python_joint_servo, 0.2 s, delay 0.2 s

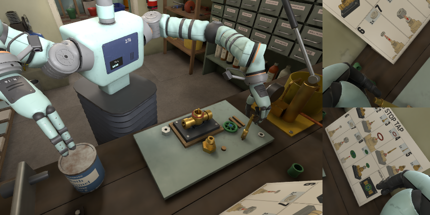R joints 40 137 -26 116 140 -58 32, 393 -407 294, 0 0 -100, 100 0 0, 81, tips 13 -10 103, 18 89 104, 3 90 105. L joints 88 39 -66 69 94 -70 40, 649 65 125, 0 0 -100, -87 50 0, 15, tips 12 -20 105, 12 -59 105, 5 -36 62. Torso joints 259. Base. Camera 679 -439 533, -49 58 -66, 77 63 -2
right.servo_j([0.694, 2.389, -0.448, 2.031, 2.435, -1.010, 0.550])
right.gripper.move(0.081)
right.move_thumb(0.013, -0.010, 0.103)
right.move_index(0.018, 0.089, 0.104)
right.move_middle(0.003, 0.090, 0.105)
left.servo_j([1.536, 0.679, -1.143, 1.208, 1.638, -1.220, 0.699])
left.gripper.move(0.015)
left.move_thumb(0.012, -0.020, 0.105)
left.move_index(0.012, -0.059, 0.105)
left.move_middle(0.005, -0.036, 0.062)
torso.move(0.259)
base.move(0.000, 0.000, 0.000)

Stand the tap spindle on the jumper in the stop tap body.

left.servo_j([1.530, 0.680, -1.144, 1.211, 1.631, -1.213, 0.698])
left.gripper.move(0.010)
left.move_thumb(0.012, -0.024, 0.105)
left.move_index(0.012, -0.055, 0.105)
left.move_middle(0.005, -0.036, 0.063)
